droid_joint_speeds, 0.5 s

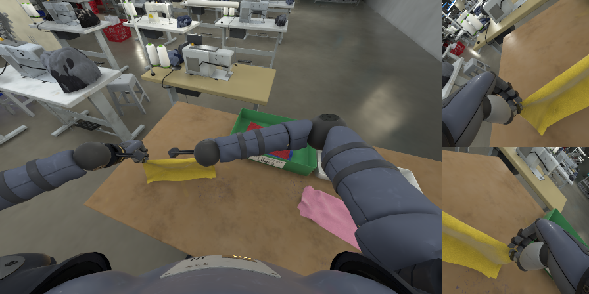R joints 78 11 -100 109 36 -90 102, 467 51 105, 3 0 -100, 100 0 3, 0, tips 16 45 122, 22 57 126, 4 56 124, -13 51 122, -28 53 109. L joints 34 79 -52 130 38 -59 61, 449 309 119, 3 0 -100, -100 1 -3, 0, tips 16 -44 122, 20 -56 125, 4 -53 124, -13 -51 122, -27 -52 109. Torso joints 716. Base. Head 0 52. Camera 126 0 620, 61 0 -79, 0 -100 0

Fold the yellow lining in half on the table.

[0.01, 0.00, 0.02, 0.03, 0.02, -0.03, 0.00, 1.00, 0.000, 0.000, 0.000, 0.000, 0.000, 0.000, 0.000, 0.000, 0.000, 0.000, 0.000, 0.000, 0.000, 0.000, 0.000, 0.02, 0.02, 0.01, 0.02, 0.03, -0.02, -0.01, 1.00, 0.000, 0.000, 0.000, 0.000, 0.000, 0.000, 0.000, 0.000, 0.000, 0.000, 0.000, 0.000, 0.000, 0.000, 0.000, 0.000, 0.000, 0.000, 0.000, 0.00, 0.00]
